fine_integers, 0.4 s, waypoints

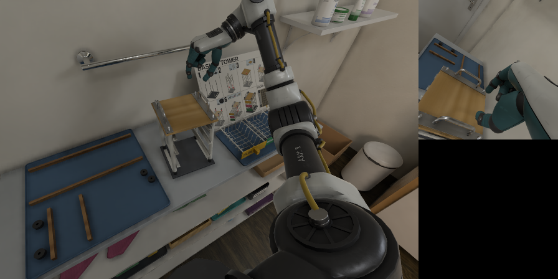R 491 -415 343, 15 26 -95, 36 88 30, 22, tips 15 21 124, 15 72 125, 6 44 74, -10 40 66, -21 39 59. Base. Head -43 43. Camera 83 -65 627, 49 -49 -72, -68 -73 4
49121,-41525,34307,5875,29587,4377,2158,1510,2136,12414,1537,7233,12504,604,4355,7381,-1034,4015,6569,-2094,3907,5930,0,0,0,-7511,7500

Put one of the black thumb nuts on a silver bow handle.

49151,-41301,34369,5871,29599,4344,2291,1515,2036,12415,1530,7313,12502,597,4292,7410,-1069,4028,6594,-2130,3912,6002,-1412,2850,1817,-7492,7476
